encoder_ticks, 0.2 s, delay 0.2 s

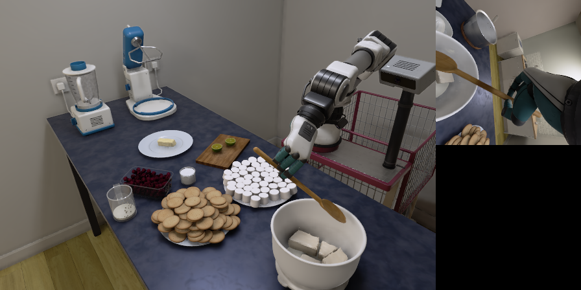R joints -62 38 -59 73 23 34 -36, 969 179 291, 38 -44 -82, 81 59 6, 0, tips 19 35 106, 20 55 108, 6 45 63, -10 43 55. Camera 1478 555 739, -56 -65 -51, -74 67 -5
1346,2481,1382,2882,2308,2434,1643,0,19,35,106,20,55,108,6,45,63,-10,43,55

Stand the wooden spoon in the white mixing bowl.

1388,2564,1396,2905,2346,2326,1618,0,21,51,96,22,40,98,6,45,63,-10,44,55
